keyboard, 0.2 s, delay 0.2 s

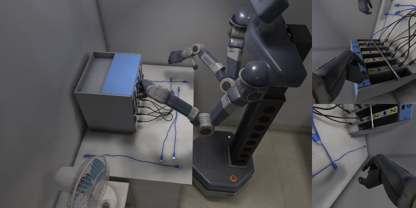R 100 1079 1268, -17 80 57, -97 -3 -25, 11, tips 15 28 124, 15 66 125, 6 43 74, -10 40 66, -21 39 60. L -105 932 846, -69 71 15, -16 6 -99, 9, tips 15 -30 125, 15 -64 125, 7 -43 74, -10 -41 66, -21 -39 59. Base. Camera 1234, -1 77 64, 100 2 0

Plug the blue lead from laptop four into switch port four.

R> a4 f13 k1 e6
